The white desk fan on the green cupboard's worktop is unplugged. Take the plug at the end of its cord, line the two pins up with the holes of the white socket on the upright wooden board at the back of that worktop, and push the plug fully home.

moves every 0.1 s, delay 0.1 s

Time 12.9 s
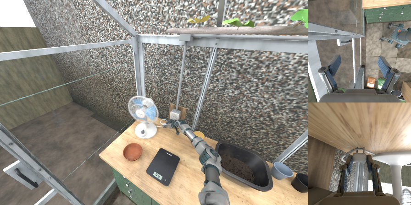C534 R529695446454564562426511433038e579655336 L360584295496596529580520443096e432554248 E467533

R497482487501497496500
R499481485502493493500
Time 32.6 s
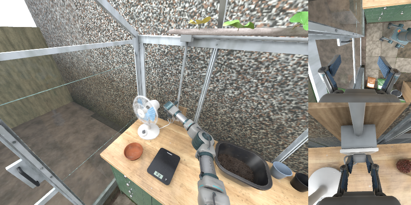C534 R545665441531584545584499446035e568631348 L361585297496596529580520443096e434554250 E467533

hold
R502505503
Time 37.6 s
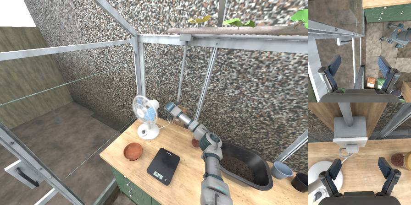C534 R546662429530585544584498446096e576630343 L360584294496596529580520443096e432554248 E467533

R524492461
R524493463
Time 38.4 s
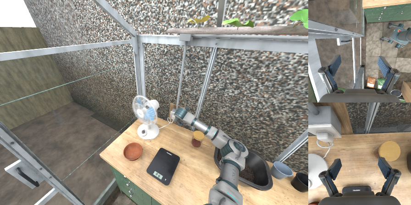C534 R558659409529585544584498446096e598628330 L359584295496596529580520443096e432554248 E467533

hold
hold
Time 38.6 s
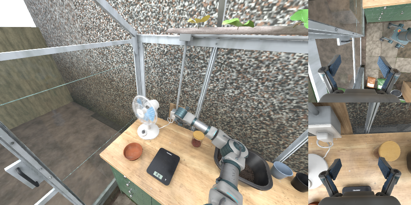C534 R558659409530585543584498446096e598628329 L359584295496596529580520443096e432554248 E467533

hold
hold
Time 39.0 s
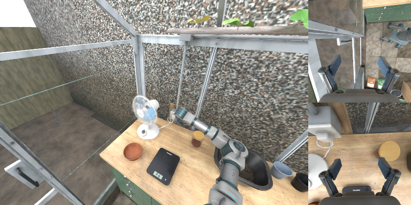C534 R558659409530585543584498446096e598628330 L359584295496596529580520443096e432554248 E467533

hold
hold
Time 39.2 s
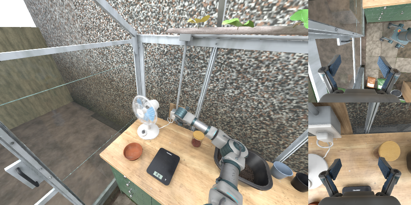C534 R558659409530585543584498446096e598628330 L359584295496596529580520443096e432554248 E467533

done
